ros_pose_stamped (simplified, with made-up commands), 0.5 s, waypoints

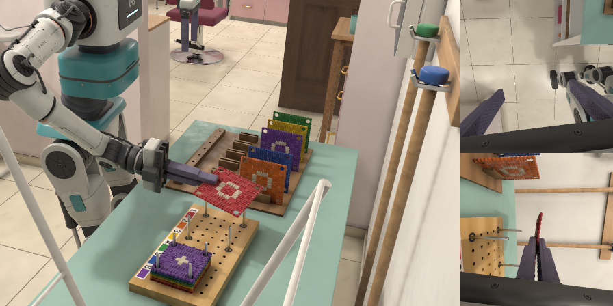R 489 -446 137, 99 -8 -11, 10 -16 98, 5. L 241 350 222, 0 0 -100, 0 -100 0, 128. Base. Camera 668 -1453 775, -12 87 -48, 98 17 6
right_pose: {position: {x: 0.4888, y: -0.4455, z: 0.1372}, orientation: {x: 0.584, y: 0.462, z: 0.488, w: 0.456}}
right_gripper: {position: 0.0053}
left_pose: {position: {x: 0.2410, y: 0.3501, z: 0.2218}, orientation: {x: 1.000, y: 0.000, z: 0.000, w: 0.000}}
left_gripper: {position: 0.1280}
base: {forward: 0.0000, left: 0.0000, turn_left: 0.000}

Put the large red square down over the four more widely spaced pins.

right_pose: {position: {x: 0.4680, y: -0.4740, z: 0.1045}, orientation: {x: 0.487, y: 0.515, z: 0.513, w: 0.484}}
right_gripper: {position: 0.0000}
